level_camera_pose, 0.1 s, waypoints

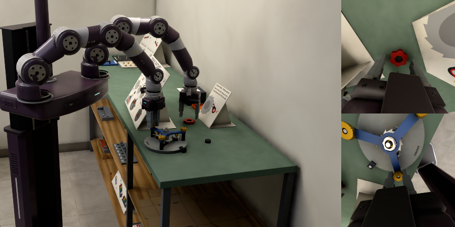R -50 681 1746, 0 100 0, -72 0 -70, 25. L 120 716 1971, 1 100 0, 95 -1 -30, 69. Base. Camera 756, 1 34 94, 100 -4 0
R487670687500600500428500430025 L530679743501600500595499470069 B500500500

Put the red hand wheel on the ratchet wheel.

R487670687500600500404501473035 L530679743501600500595499469069
